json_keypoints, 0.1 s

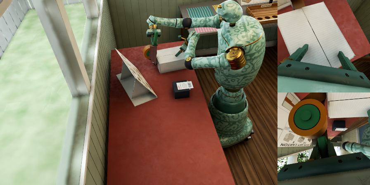R 626 -132 244, -15 84 -52, -93 -30 -22, 22. L 435 -200 120, 56 -20 -81, -34 -94 0, 100. Base. Camera 398 1533 1353, 18 -70 -70, -98 -14 -11
{"right": {"points": [643.9, -233.2, 306.4, 645.4, -126.1, 248.4, 606.6, -138.8, 239.1]}, "left": {"points": [368.8, -176.0, 216.6, 414.9, -256.6, 119.8, 455.9, -143.7, 119.8]}, "base": [0.0, 0.0, 0.000]}

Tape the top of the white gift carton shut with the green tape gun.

{"right": {"points": [640.8, -235.2, 307.0, 637.6, -129.4, 248.2, 608.1, -139.1, 241.0]}, "left": {"points": [370.2, -176.4, 211.1, 415.4, -256.8, 113.6, 456.6, -143.8, 113.6]}}
